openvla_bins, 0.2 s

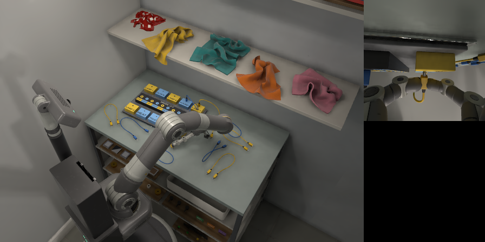R -13 23 1760, -81 3 58, -43 65 -62, 6, tips 0 -16 157, 30 126 156, 0 13 159, -30 126 155. Base. Camera 1381, 0 -67 -74

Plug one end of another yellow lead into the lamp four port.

129 130 129 128 128 128 0 128 128 128 128 128 128 128 128 128 128 128 128 128 128 128
